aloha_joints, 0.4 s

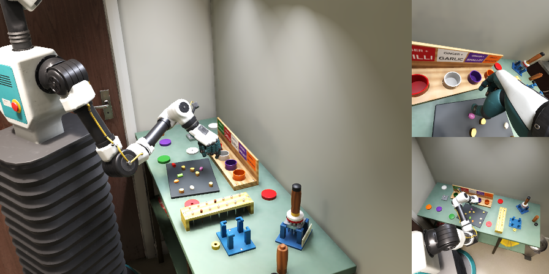R joints 5 19 103 -17 -96 77, 406 -429 77, 7 1 -100, 20 -98 0, 22, tips 15 21 125, 15 73 126, 6 44 74, -10 40 66, -21 39 60. Torso joints 443. Base. Camera -712 -1261 873, 71 54 -46, 58 -81 -6
[0.083, 0.337, 1.792, -0.290, -1.673, 1.338, 0.23, 0.015, 0.021, 0.125, 0.015, 0.073, 0.126, 0.006, 0.044, 0.074, -0.010, 0.040, 0.066, -0.021, 0.039, 0.060, 0.443, 0.000, 0.000, 0.000]

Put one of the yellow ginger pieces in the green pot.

[-0.215, 0.643, 1.951, -0.026, -1.615, 1.517, 0.18, 0.015, 0.025, 0.123, 0.015, 0.067, 0.124, 0.007, 0.043, 0.075, -0.010, 0.040, 0.065, -0.021, 0.039, 0.059, 0.443, 0.000, 0.000, 0.001]
